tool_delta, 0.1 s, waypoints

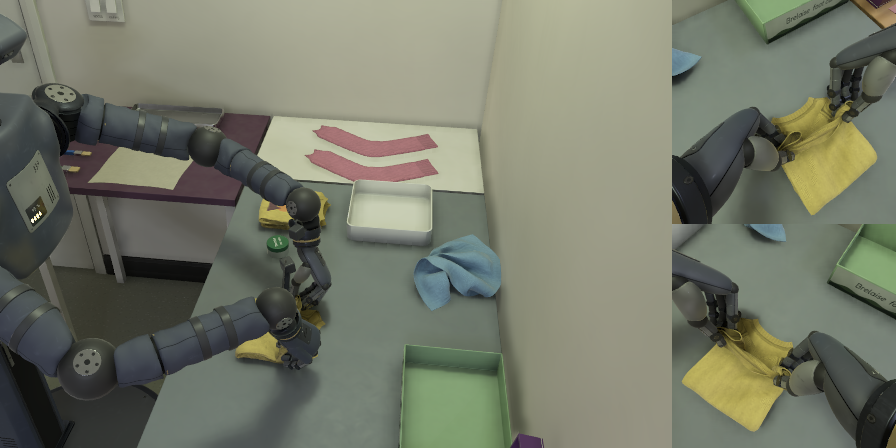R -91 998 910, -45 81 38, 89 46 9, 2, tips 14 36 126, 19 53 126, 3 53 127, -13 48 122, -28 49 109. L -78 999 1025, -53 81 -27, -84 -46 29, 0, tips 15 -37 126, 20 -53 126, 5 -51 127, -13 -47 122, -28 -49 109. Base. Camera 1042, 1 60 80, 100 -1 0

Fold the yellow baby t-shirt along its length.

R505490491495499499498t503527490i501487495m502491496r500501500l500500500 L505510490505499502499t502474490i499514494m500509495r500499500l500500500 B500500500
